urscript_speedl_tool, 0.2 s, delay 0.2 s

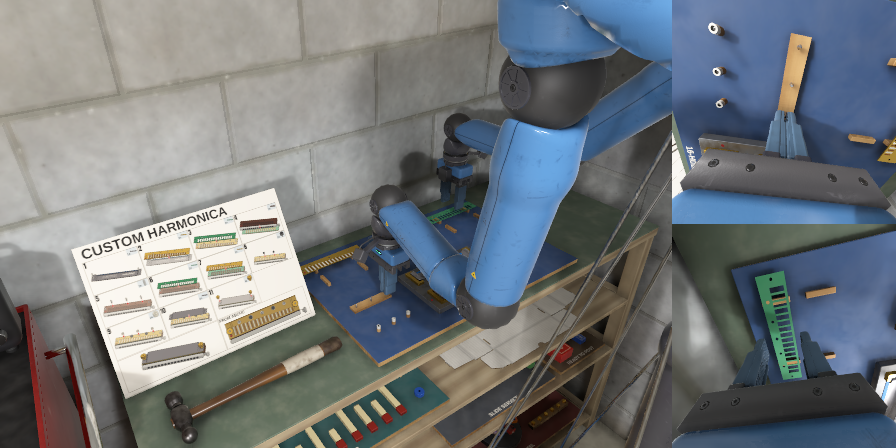R 303 697 1278, 0 100 0, 52 0 -85, 46. L 86 721 919, 0 100 0, -52 0 85, 3. Base. Camera 757, -2 51 86, 100 5 0

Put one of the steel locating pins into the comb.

speedl(in_tool([0.000, 0.000, 0.000, 0.00, 0.00, 0.00]), a=5) # right
rq_move(131) # right
speedl(in_tool([-0.104, -0.030, -0.086, 0.00, 0.00, 0.00]), a=5) # left
rq_move(242) # left
set_base([0.000, 0.000, 0.00])
